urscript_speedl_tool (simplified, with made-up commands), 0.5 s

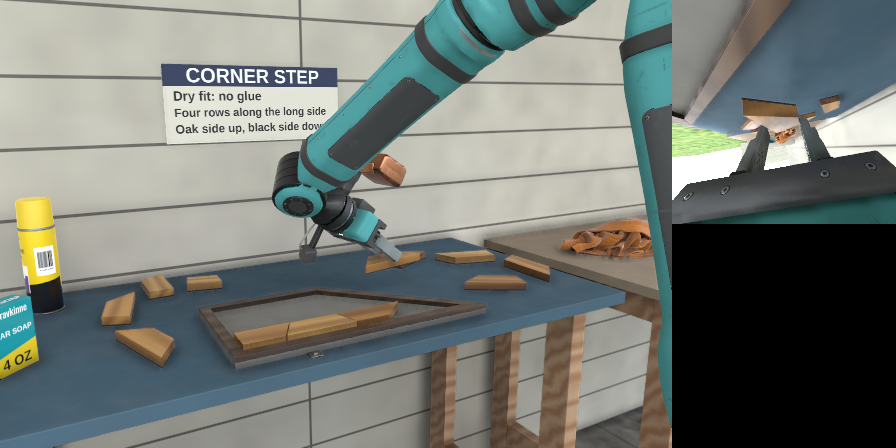R 84 249 953, 63 61 48, -60 -1 80, 42. Camera 325, 0 20 98, 100 1 0

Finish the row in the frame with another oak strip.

speedl(in_tool([0.059, -0.210, -0.042, 0.21, 0.01, 0.17]), a=5)
rq_move(186)
